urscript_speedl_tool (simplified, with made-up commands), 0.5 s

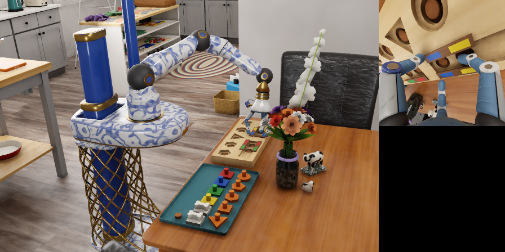R 267 822 1744, -13 95 -27, 98 16 8, 74, tips 0 -46 147, 38 22 146, -39 23 146. Base. Camera 1604, -2 41 91, 100 6 0

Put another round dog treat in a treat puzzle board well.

speedl(in_tool([0.010, 0.001, -0.007, 0.00, 0.00, 0.00]), a=5)
rq_move(117)
set_thumb([0.000, 0.000, 0.000])
set_index([0.005, 0.002, 0.001])
set_middle([0.000, 0.000, 0.000])
set_base([0.000, 0.000, 0.000])
